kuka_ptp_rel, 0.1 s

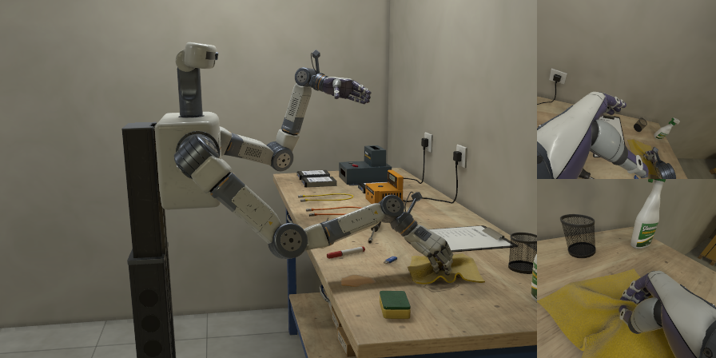R joints 42 11 -20 66 -11 -69 83, 762 -264 921, 41 18 -89, 52 -85 6, 0, tips 17 45 120, 22 61 125, 4 60 124, -11 82 121, -27 60 109. L joints 64 26 -1 100 64 -90 67, 601 183 1382, 16 -91 -39, -99 -16 -3, 96, tips 15 12 123, 21 -106 124, 4 -106 125, -13 -107 122, -28 -104 102. Torso joints 760. Base. Camera 143 -1760 1543, 8 97 -22, 100 -9 -3

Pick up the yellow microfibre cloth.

R: PTP_REL {A1 0.75, A2 0.57, A3 -0.44, A4 1.63, A5 0.95, A6 -2.08, A7 -0.38}
R: GRIP(0.0)
R: SET_ring({ring_x -0.4, ring_y -2.0, ring_z -0.2})
L: PTP_REL {A1 -0.02, A2 0.02, A3 0.03, A4 0.07, A5 0.02, A6 -0.03, A7 0.03}
